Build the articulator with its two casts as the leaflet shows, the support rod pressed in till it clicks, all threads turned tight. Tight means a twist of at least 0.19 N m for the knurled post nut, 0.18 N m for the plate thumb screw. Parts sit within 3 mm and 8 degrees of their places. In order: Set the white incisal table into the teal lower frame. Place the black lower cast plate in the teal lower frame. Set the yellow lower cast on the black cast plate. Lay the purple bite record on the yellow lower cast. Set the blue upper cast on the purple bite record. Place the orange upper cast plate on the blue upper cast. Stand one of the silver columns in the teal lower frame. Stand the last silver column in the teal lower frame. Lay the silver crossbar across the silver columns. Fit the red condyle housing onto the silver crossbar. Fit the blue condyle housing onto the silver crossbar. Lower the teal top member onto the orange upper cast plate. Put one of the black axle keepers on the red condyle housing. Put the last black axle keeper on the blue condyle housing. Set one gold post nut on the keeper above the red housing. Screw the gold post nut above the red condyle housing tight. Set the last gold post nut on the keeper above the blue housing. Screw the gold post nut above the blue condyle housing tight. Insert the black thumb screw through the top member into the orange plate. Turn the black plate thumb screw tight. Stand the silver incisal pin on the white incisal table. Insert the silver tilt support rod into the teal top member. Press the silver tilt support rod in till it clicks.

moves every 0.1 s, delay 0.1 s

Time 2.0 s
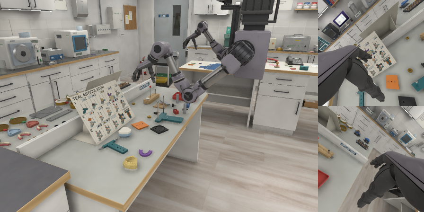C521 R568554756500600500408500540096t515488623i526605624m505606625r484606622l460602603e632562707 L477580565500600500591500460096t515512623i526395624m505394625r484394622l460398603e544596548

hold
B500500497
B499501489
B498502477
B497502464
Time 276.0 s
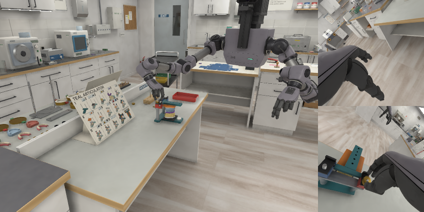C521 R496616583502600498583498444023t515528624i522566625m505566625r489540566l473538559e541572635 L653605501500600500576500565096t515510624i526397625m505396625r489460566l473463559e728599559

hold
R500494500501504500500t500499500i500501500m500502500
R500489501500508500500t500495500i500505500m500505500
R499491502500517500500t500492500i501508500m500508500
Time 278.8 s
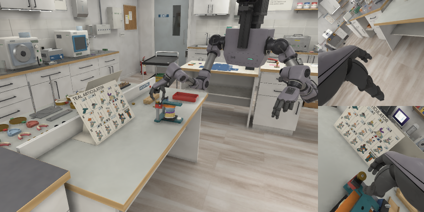C521 R496619588500600500400500510043t515518624i523576625m505576625r489540566l473538559e576604635 L653605501500600500576500565096t515510624i526397625m505396625r489460566l473463559e728599559

R501503500500506500500
R501500500500508500500
R501500499500508500500
R501500499500509500500
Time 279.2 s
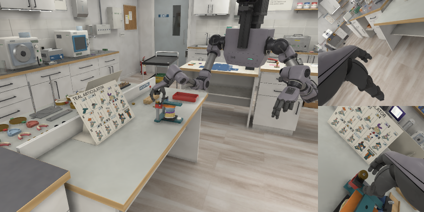C521 R496620588500600500402500521043t515518624i523576625m505576625r489540566l473538559e577604634 L653605501500600500576500565096t515510624i526397625m505396625r489460566l473463559e728599559

R502500499500509500500
R502500500500508500500
R502500500500507499500
R500499500500505500500
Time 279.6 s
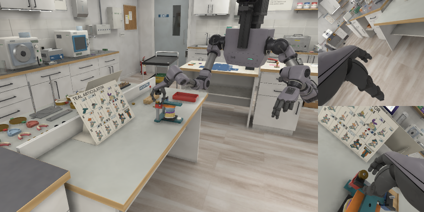C521 R497620588500600500405500531043t515518624i523576625m505576625r489540566l473538559e577602631 L653605501500600500576500565096t515510624i526397625m505396625r489460566l473463559e728599559

Rt500499500
R500495500
R500489500500499499500
R500485499
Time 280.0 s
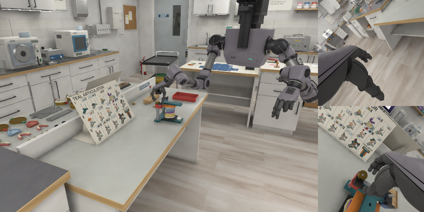C521 R497618588500600500406500533044t515517624i523576625m505576625r489540566l473538559e576601631 L653605501500600500576500565096t515510624i526397625m505396625r489460566l473463559e728599559

R500485500500501500500
R500490500
R500496500
hold
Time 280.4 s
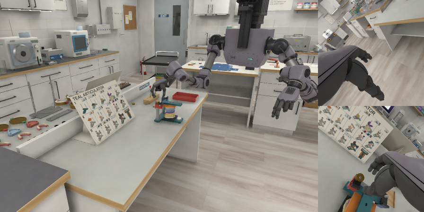C521 R497613588500600500406500534044t515517624i523576625m505576625r489540566l473538559e575600629 L653605501500600500576500565096t515510624i526397625m505396625r489460566l473463559e728599559

hold
R500500500
hold
R500497500500497500500t500504500i500497500m500497500
R500493499500491500500t500505500i500495500m500495500
R500492499500483500500t500505500m500495500
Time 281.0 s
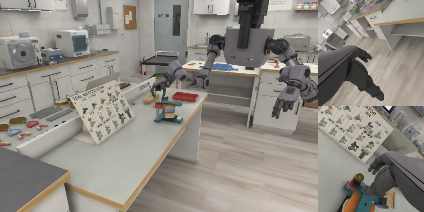C521 R497612588500600500404500528039t515520624i523574625m505574625r489540566l473538559e575600630 L653605501500600500576500565096t515510624i526397625m505396625r489460566l473463559e728599559

R499495499500475500500t500505500i500496500m500495500
R499498499500469500500t500504500i500496500m500495500
R499500498500466500500t500504500i500496500
R500500498500465500500i500499500m500499500
